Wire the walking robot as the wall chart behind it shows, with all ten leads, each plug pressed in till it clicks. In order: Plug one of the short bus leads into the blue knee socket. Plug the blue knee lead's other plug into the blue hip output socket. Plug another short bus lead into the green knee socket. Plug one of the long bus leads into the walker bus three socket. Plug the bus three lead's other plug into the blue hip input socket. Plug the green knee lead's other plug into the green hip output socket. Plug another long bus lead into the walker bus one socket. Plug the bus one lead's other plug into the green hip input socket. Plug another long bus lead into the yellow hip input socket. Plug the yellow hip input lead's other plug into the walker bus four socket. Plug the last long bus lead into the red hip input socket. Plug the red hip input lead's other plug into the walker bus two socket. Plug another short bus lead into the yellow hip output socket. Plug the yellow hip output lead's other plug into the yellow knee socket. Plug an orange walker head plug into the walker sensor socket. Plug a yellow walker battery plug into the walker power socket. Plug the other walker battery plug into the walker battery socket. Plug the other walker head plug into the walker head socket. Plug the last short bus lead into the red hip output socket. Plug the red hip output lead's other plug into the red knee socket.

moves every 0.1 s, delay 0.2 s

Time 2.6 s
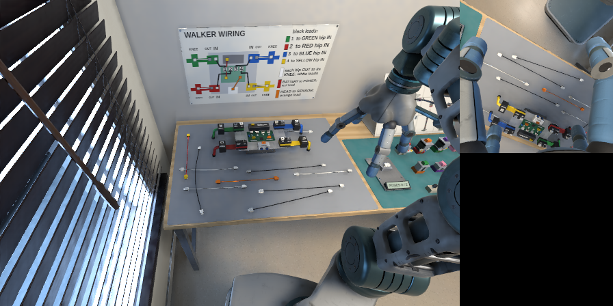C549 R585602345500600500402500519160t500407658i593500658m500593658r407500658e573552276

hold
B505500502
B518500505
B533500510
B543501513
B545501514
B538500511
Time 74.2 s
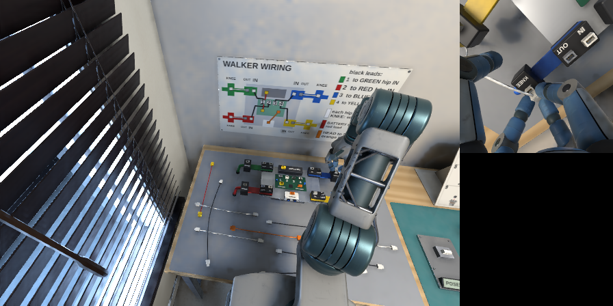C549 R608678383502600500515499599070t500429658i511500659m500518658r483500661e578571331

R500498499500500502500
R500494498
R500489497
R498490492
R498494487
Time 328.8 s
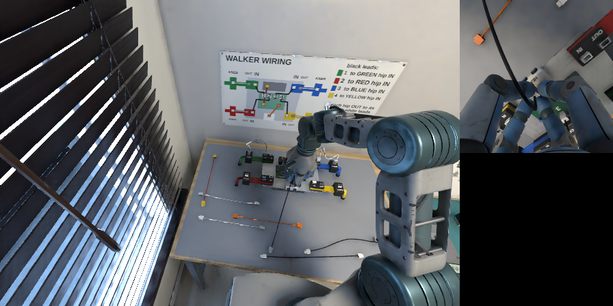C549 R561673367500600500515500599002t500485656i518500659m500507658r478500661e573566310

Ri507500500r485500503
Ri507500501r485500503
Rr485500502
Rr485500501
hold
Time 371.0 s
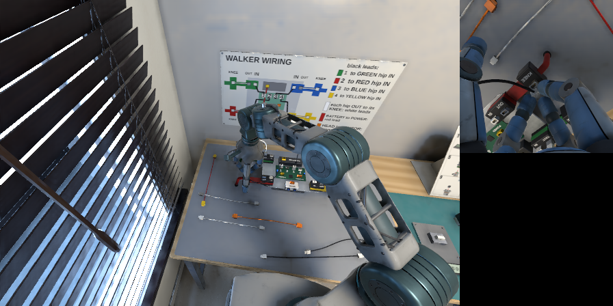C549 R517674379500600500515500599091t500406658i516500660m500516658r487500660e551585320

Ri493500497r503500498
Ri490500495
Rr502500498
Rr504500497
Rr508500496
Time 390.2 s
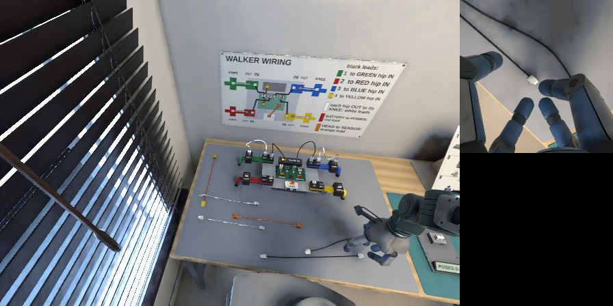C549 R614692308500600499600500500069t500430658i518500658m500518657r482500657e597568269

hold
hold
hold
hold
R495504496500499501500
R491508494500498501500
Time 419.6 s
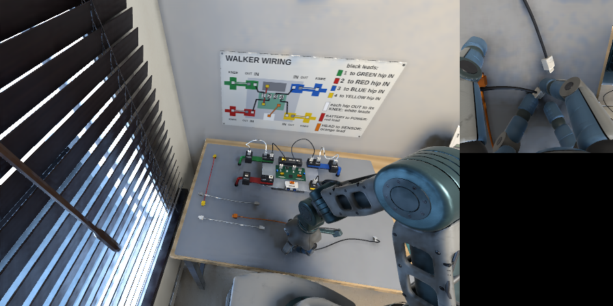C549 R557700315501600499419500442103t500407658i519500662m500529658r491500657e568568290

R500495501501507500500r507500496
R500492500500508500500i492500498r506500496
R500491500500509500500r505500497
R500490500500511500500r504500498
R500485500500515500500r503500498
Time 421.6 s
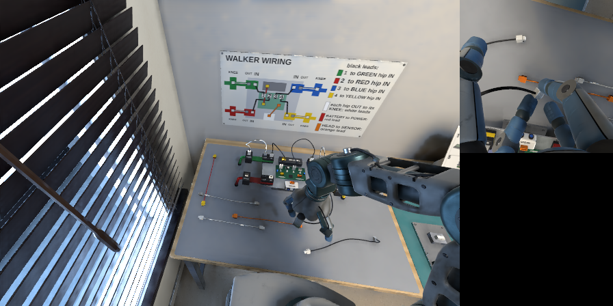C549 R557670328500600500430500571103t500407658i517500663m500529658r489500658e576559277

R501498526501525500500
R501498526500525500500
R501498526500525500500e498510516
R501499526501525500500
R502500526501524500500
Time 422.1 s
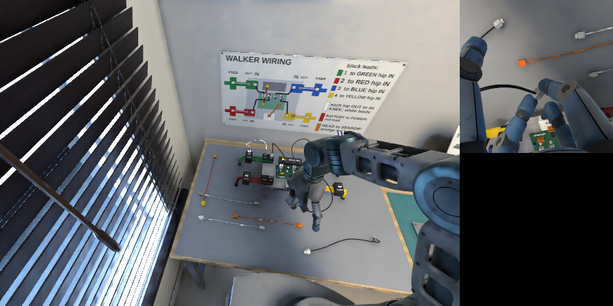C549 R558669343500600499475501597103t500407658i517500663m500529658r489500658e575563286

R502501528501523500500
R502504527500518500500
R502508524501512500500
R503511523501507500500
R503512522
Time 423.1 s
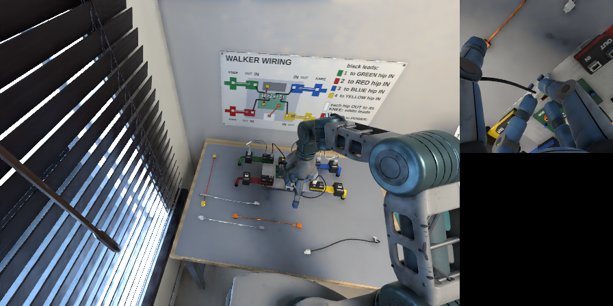C549 R560675364500600500515500599103t500407658i517500663m500529658r489500658e574572304

Ri498500498r504500498
Rr506500497
Rr508500497
Rr509500496
Rr509500496
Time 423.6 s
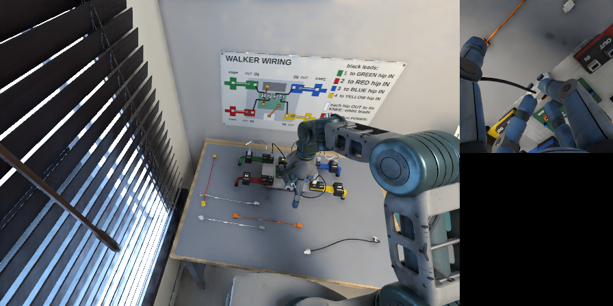C549 R560675364500600500515500599103t500407658i518500662m500529658r489500658e574572304

Ri496500498
hold
hold
hold
Rt500501499m500494501r496500502
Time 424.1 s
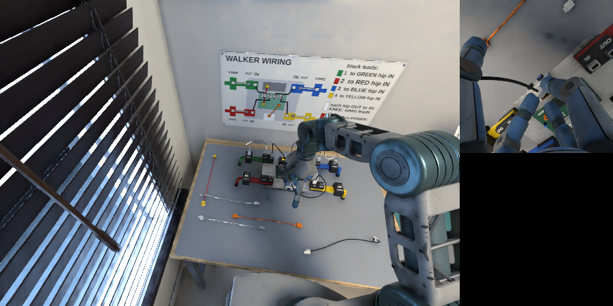C549 R560675364500600500515500599103t500407658i521500663m500529658r493500657e574572304

Rt500513503r494500502
Rt500527507m500494501r493500502
Rt500527506i497500499m500494501
Rt500528503i498500499m500493500r500500499
Rt500528500i499500499m500492499r504500498
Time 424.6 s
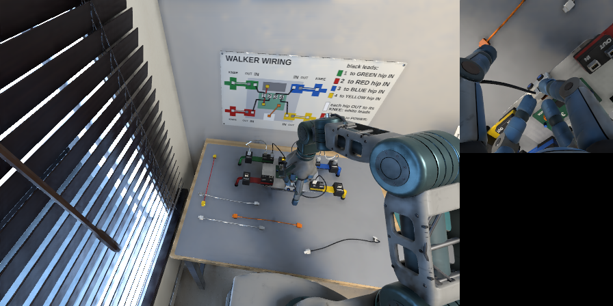C549 R560675364500600500515500599073t500430664i517500661m500522659r486500659e574572304

Rt500527498
Rt500527496i499500499m500496499r508500498
Rt500524495m500494498
Rt500518495i498500498m500493496r507500498
Rm500492496r508500497
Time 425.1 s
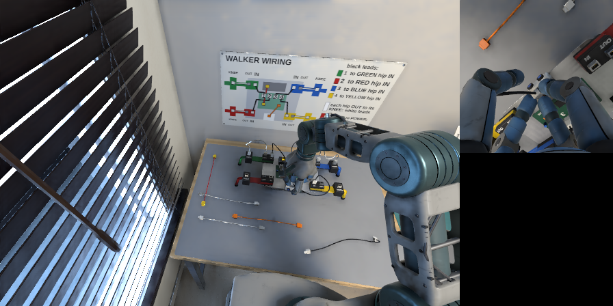C549 R560675364500600500515500599020t500475660i519500661m500514658r490500658e574572304

Rr508500496
Rm500496498r508500496
R502502500
R506507500
R509509501500501501500
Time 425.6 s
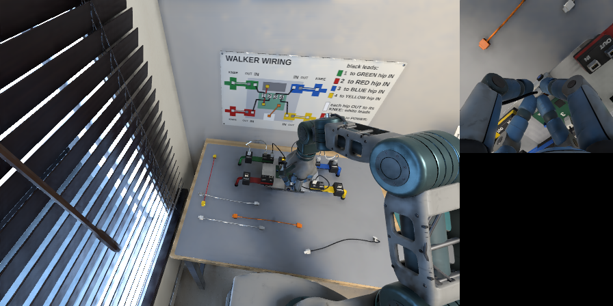C549 R560675364500600500514500599010t500482657i520500661m500511656r492500658e574572304

R506506503
R503503505
R500501506
R500500506
R501501505
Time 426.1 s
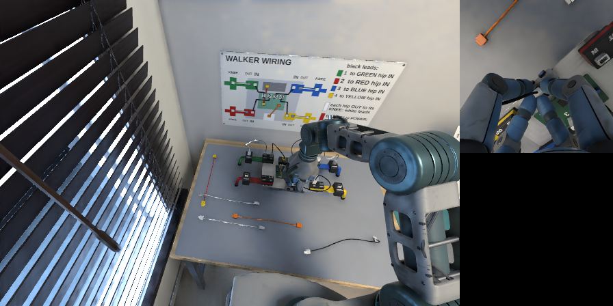C549 R563678366500600500515500599009t500482657i521500661m500510656r492500657e575574306

R501502504m500506503r497500500
R501502503m500511505r495500500
R501502503r494500500
Rm500502501r496500500
Rm500497499r501500500
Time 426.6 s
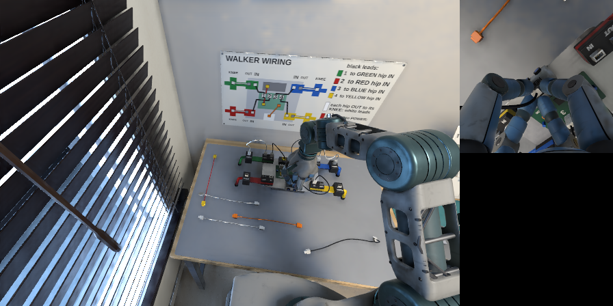C549 R563678368499600500515500599017t500482657i519500660m500518659r488500658e576574308

Rm500495498r503500500
hold
Rr504500500
R500500500500500500500r505500499
Rr507500498
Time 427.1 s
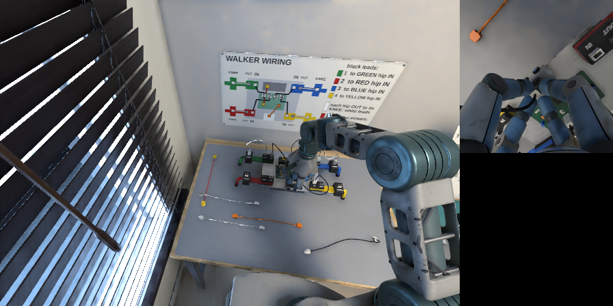C549 R563678368499600500515500599014t500482657i518500660m500514658r488500658e576574308

Rr508500497
Rr509500496
Rr509500495
Rr506500496
R501502500r504500497
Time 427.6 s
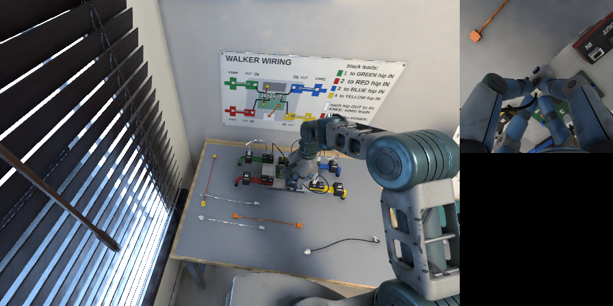C549 R563678368499600500515500599014t500482657i520500660m500514658r491500658e575574307

R501503500499500499500r502500497
hold
Rr502500498
Rr502500499
Rr503500500
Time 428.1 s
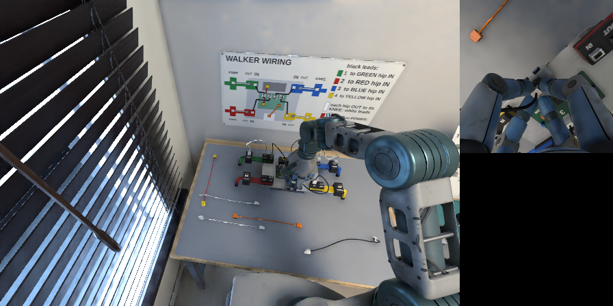C549 R563678368500600500515500599014t500482657i519500660m500514658r490500657e575575308

hold
R500500500500500500500r505500500
hold
hold
Rr505500498
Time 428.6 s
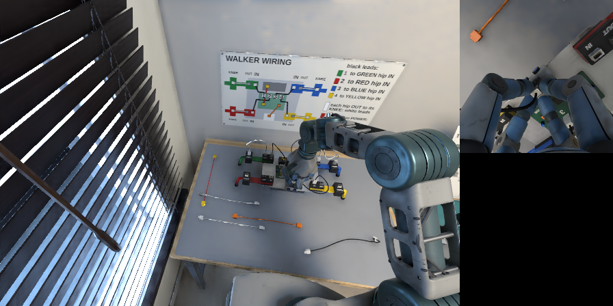C549 R563678368499600500515500599014t500482657i519500660m500514658r491500659e575574308

Rr503500497
Rr500500498
R501502500r497500499
Rr498500499
R502502500r500500499
Rr503500498
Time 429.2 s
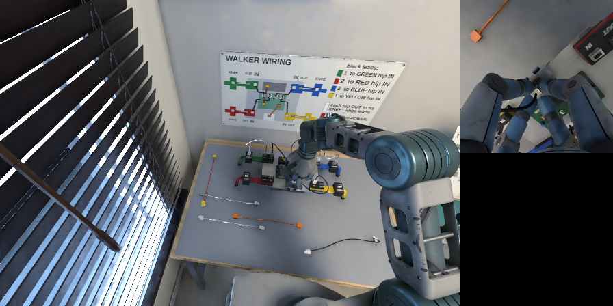C549 R563678368499600500515500599014t500482657i519500660m500514658r488500658e575575308

Rr506500498
Rr506500499
R500500500500500500500r506500499
Rr506500499
Rr506500499
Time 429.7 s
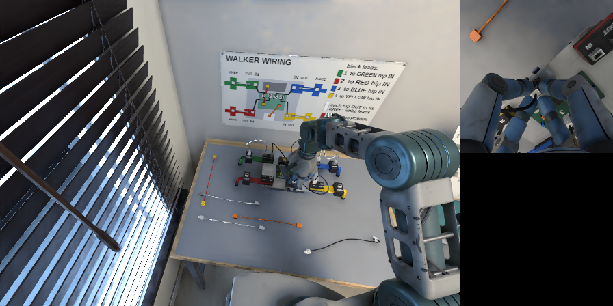C549 R563678368499600500515500599013t500482657i519500660m500514658r490500658e576574308

Rr506500498
Rr506500497
Rr504500497
R501502500r501500498
R501503500500500499500r498500499
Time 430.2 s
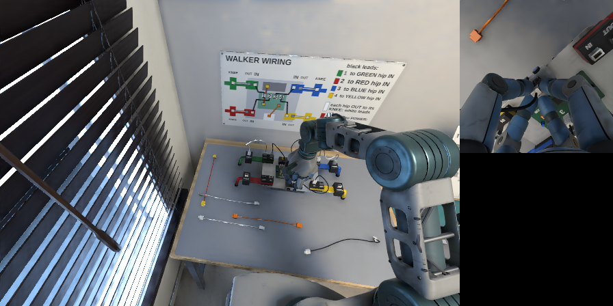C549 R563678368499600500515500599014t500482657i520500660m500514658r491500658e575574308

Rr498500499
Rt500501500r499500499
R502502499r501500499
Rr504500499
Rr505500499
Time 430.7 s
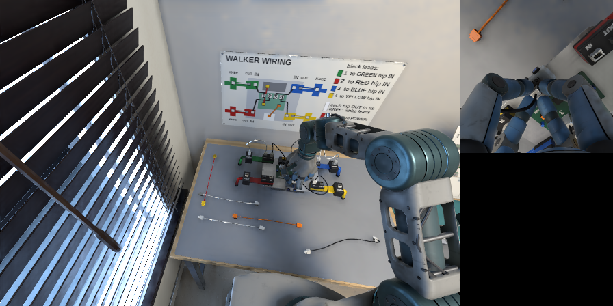C549 R563678368500600500515500599013t500482657i519500660m500514658r488500657e575574308

Rr506500499
Ri495500498m500494500r499500500
hold
Rm500494500
Rm500492499
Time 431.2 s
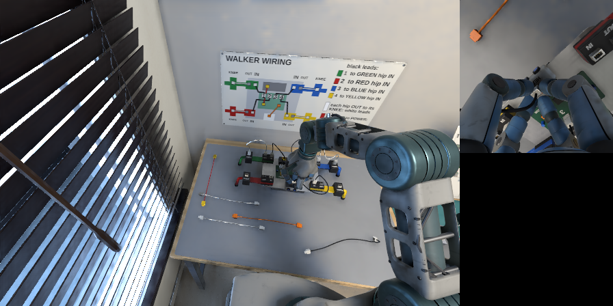C549 R563678368500600500515500599012t500482658i519500660m500513658r489500658e575574308

Ri495500498m500496498r502500499
Rt500506497i488500494m500489493r511500495
Rt500507497i488500494m500488493r512500494
R501500499t500507497i487500494m500488493r512500494
R501496498t500507497i486500493m500488493r512500494
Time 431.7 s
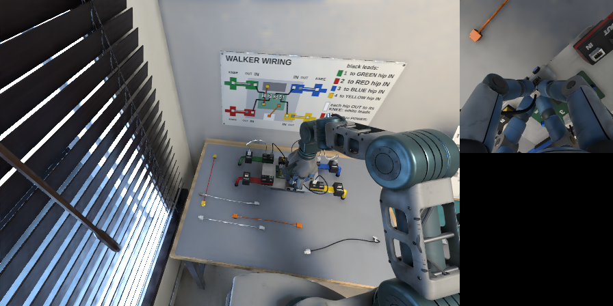C549 R563678368500600500515500599005t500484657i516500658m500508657r490500657e575574308

R501492498t500508496i484500492m500487492r513500493
R501488499i483500491m500486491r514500492
R500489501t500509495i482500490m500485490r515500491
R500494501t500510495i480500489m500484490r516500490
Ri479500489m500482490r517500490
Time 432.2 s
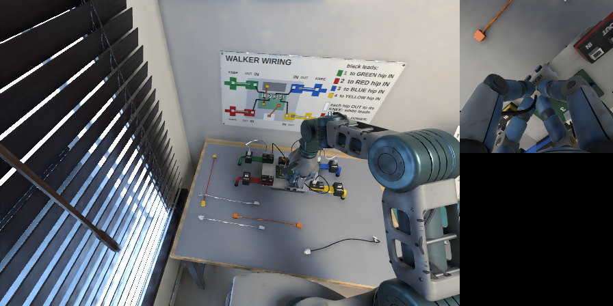C549 R563675367500600500515500599004t500484657i516500658m500507657r490500657e575572306

Rt500511495i478500488m500481489r519500489
Rt500512494i476500487m500480488r520500488
Ri475500485m500479486r521500487
Rt500513493i474500485m500478485r522500486
Rt500514492i473500484m500477484r523500485
Rt500515492i472500483m500476483r524500484
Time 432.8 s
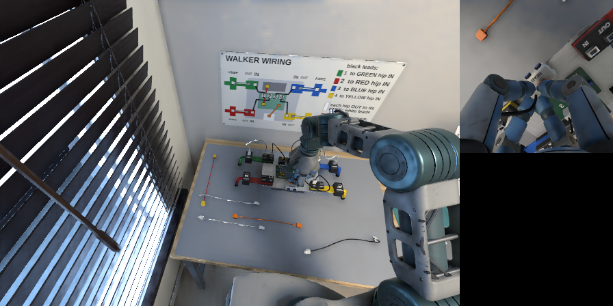C549 R563674367500600500515500599003t500484656i516500659m500507657r490500657e576572306

hold
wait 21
Rt500514493i506500500r494500500
Ri507500501
Ri514500504r494500500
Ri514500504r494500500
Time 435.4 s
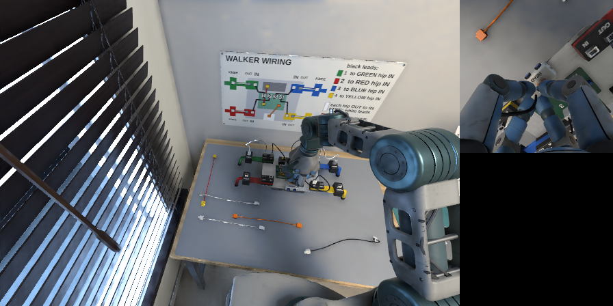C549 R563674367500600500515500599003t500485656i518500658m500507657r488500657e576572306

Ri514500504r494500500
Ri515500503r494500500
Ri515500503r494500500
Ri515500502r494500500
Ri515500501r494500500
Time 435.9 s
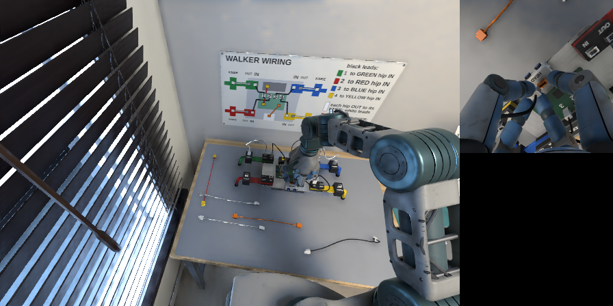C549 R563674367500600500515500599003t500485656i538500664m500507657r479500657e576572306

Ri515500500r493500500
hold
hold
R503493507i516500498
R508488515i516500498
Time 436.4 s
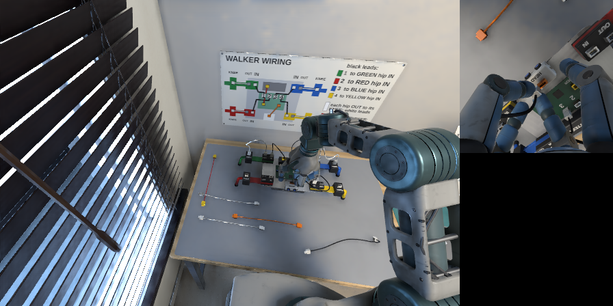C549 R563674367500600500515500599003t500485656i559500665m500507657r470500657e576572306

R514491525i516500498
R518496533i516500497
R520499538i516500496
R519502536i515500495
R514509526
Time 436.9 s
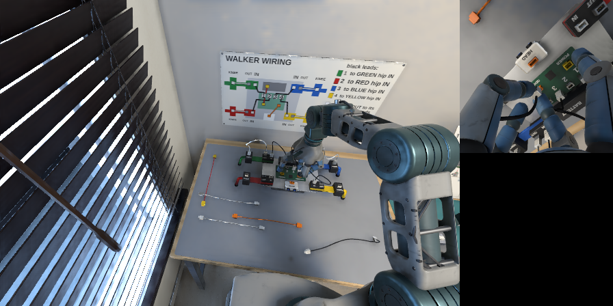C549 R571670381500600500515500599003t500485656i582500662m500507657r470500657e578576315

R508514515
R503510507
hold
R500500500
hold
